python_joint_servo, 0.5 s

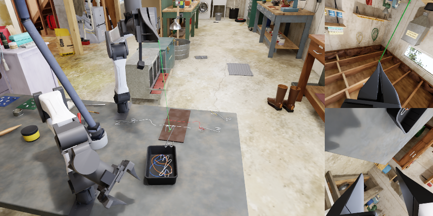R joints -51 -51 146 47 55 5, 240 -359 917, 76 -2 -65, 45 74 51, 75. L joints 59 6 63 10 90 2, 318 -137 1306, 50 -85 17, 86 50 -4, 0. Camera 381 -802 1459, -7 86 -50, 100 6 -3
right.servo_j([-0.883, -0.883, 2.541, 0.825, 0.954, 0.082])
right.gripper.move(0.075)
left.servo_j([1.033, 0.112, 1.106, 0.183, 1.568, 0.042])
left.gripper.move(0.000)

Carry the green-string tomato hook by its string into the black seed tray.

left.servo_j([1.082, 0.111, 1.124, 0.174, 1.612, 0.039])
